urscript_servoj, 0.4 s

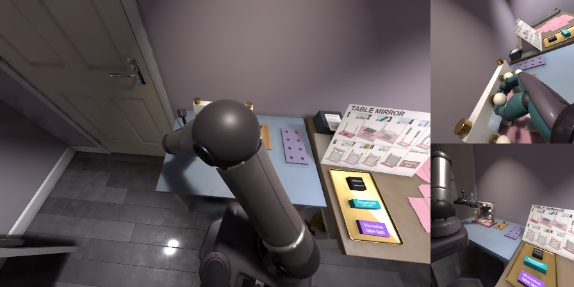R joints -70 40 -2 101 103 -78 38, 442 362 227, 91 25 -34, 26 -97 0, 25, tips 15 25 124, 24 65 126, 6 66 125, -10 43 56, -22 42 51. Torso joints 634. Base. Camera 5 181 745, 49 19 -85, 36 -93 0
servoj([-1.2303, 0.7001, -0.0329, 1.7576, 1.7969, -1.3683, 0.6551])
rq_move(188)
set_thumb([0.015, 0.025, 0.124])
set_index([0.024, 0.065, 0.126])
set_middle([0.006, 0.066, 0.125])
set_ring([-0.010, 0.043, 0.056])
set_little([-0.022, 0.042, 0.051])
set_torso([0.634])
set_base([0.000, 0.000, 0.0000])

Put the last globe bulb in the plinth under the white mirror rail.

servoj([-1.2286, 0.7005, -0.0336, 1.7557, 1.7960, -1.3671, 0.6533])
rq_move(176)
set_thumb([0.015, 0.022, 0.125])
set_index([0.024, 0.068, 0.126])
set_middle([0.006, 0.069, 0.125])
set_base([0.000, 0.000, -0.0002])
